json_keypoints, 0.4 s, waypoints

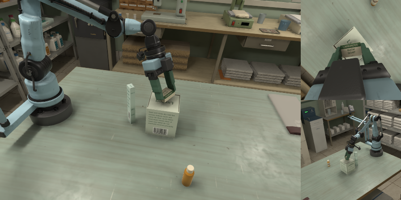R 450 21 1023, 36 -21 -91, -50 -86 0, 61. Camera 469 -513 1386, -10 79 -60, 99 17 5
{"arm": {"points": [407.8, 46.2, 1132.1, 470.8, 56.3, 1022.7, 430.1, -13.6, 1022.7]}}

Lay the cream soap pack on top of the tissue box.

{"arm": {"points": [406.6, 46.3, 1120.7, 468.0, 53.6, 1011.2, 430.2, -11.1, 1011.4]}}
